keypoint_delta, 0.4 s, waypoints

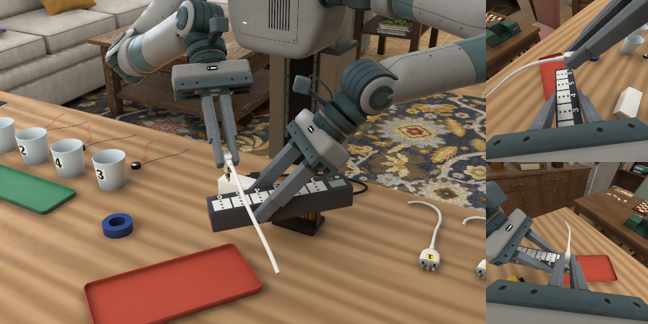R -31 405 758, 18 67 -72, -97 0 -25, 12. L 18 485 745, -67 73 -13, -21 -2 98, 50. Camera 605, -1 48 88, 100 1 0

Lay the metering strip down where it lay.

R500500500489500497512500503 L570505410498493504482491522
